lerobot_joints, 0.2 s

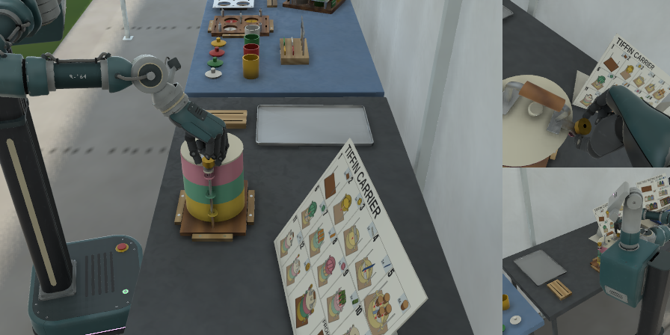R joints 96 110 -103 111 66 -51 34, 383 -534 201, 0 0 -100, 91 -40 -1, 16, tips 14 25 125, 15 67 125, 6 45 69, -10 42 61, -21 41 56. Torso joints 771. Base. Camera 250 -1507 867, 18 80 -58, 97 -23 -1
{"j1.pos": 95.7, "j2.pos": 109.9, "j3.pos": -103.2, "j4.pos": 111.3, "j5.pos": 65.6, "j6.pos": -51.2, "j7.pos": 33.7, "grip.pos": 17, "thumb_x.pos": 14.3, "thumb_y.pos": 24.5, "thumb_z.pos": 124.5, "index_x.pos": 14.9, "index_y.pos": 66.9, "index_z.pos": 125.5, "middle_x.pos": 6.2, "middle_y.pos": 44.9, "middle_z.pos": 69.2, "ring_x.pos": -10.3, "ring_y.pos": 42.3, "ring_z.pos": 61.4, "little_x.pos": -21.4, "little_y.pos": 40.7, "little_z.pos": 56.0, "t1.pos": 771.3, "forward.pos": 0.0, "left.pos": 0.0, "turn_left.pos": 0.0}

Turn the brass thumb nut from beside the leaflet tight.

{"j1.pos": 95.6, "j2.pos": 109.9, "j3.pos": -103.1, "j4.pos": 111.3, "j5.pos": 65.6, "j6.pos": -51.2, "j7.pos": 33.7, "grip.pos": 17, "thumb_x.pos": 4.1, "thumb_y.pos": 26.0, "thumb_z.pos": 124.5, "index_x.pos": 25.6, "index_y.pos": 65.8, "index_z.pos": 125.5, "middle_x.pos": 6.1, "middle_y.pos": 44.8, "middle_z.pos": 68.9, "ring_x.pos": -10.4, "ring_y.pos": 42.2, "ring_z.pos": 61.4, "little_x.pos": -21.7, "little_y.pos": 40.7, "little_z.pos": 55.2, "t1.pos": 771.3, "forward.pos": -0.1, "left.pos": 0.0, "turn_left.pos": 0.0}
